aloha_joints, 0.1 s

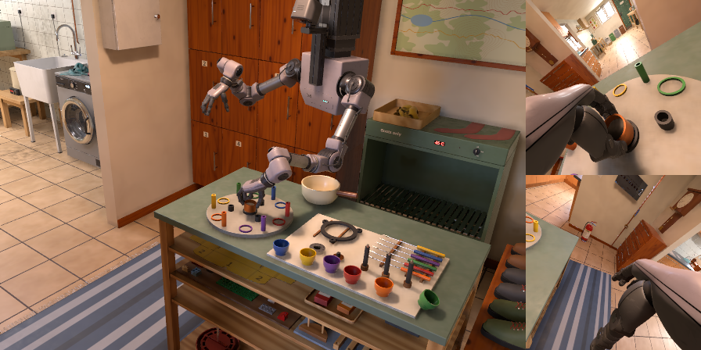R joints 28 51 121 -129 101 -156, 459 -312 292, 0 0 -100, 100 0 0, 96, tips 15 -12 123, 26 105 124, 5 106 125, -16 106 122, -40 102 103. L joints 30 9 81 44 -85 -50, 603 227 60, 5 -11 -99, -58 81 -12, 43, tips 15 -18 124, 23 -76 125, 5 -76 125, -12 -43 55, -28 -40 51. Torso joints 731. Base. Camera 1517 1615 931, -52 -75 -41, -83 56 3
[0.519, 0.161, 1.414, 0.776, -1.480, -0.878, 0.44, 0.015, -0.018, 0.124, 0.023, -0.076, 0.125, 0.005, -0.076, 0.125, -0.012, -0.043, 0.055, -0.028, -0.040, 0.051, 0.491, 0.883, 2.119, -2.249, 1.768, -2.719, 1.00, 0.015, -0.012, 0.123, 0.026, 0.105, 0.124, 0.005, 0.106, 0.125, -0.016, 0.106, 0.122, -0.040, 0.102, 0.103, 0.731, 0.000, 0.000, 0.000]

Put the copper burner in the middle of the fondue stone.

[0.519, 0.163, 1.403, 0.777, -1.475, -0.884, 0.29, 0.016, -0.036, 0.121, 0.022, -0.067, 0.124, 0.005, -0.067, 0.123, -0.012, -0.042, 0.056, -0.027, -0.040, 0.051, 0.491, 0.882, 2.119, -2.250, 1.768, -2.719, 1.00, 0.015, -0.012, 0.123, 0.026, 0.105, 0.124, 0.005, 0.106, 0.125, -0.016, 0.106, 0.122, -0.040, 0.102, 0.103, 0.731, 0.000, 0.000, 0.000]
